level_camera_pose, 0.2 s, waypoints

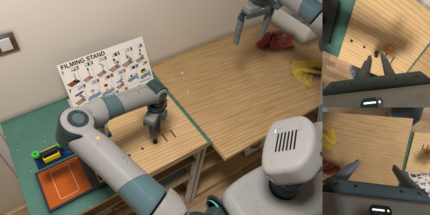R 401 775 1063, 0 100 0, -90 0 -44, 128. L -6 1029 726, 0 100 1, 40 -1 92, 35. Camera 1123, 1 76 64, 100 -2 0
R600694516500600500410500456128 L499757432500600501540499592035

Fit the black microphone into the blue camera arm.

L499767432
